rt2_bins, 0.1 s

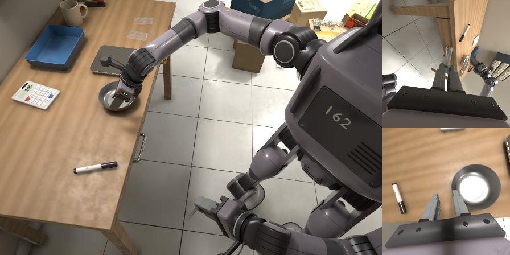R 452 -580 99, 42 -30 -85, -66 -75 -6, 34. L 447 -121 127, 16 -80 -58, 11 -57 81, 12. Camera 629 10 798, -38 -42 -83, -79 61 5

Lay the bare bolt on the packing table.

0 134 146 129 134 126 140 164 128 128 128 128 128 128 255
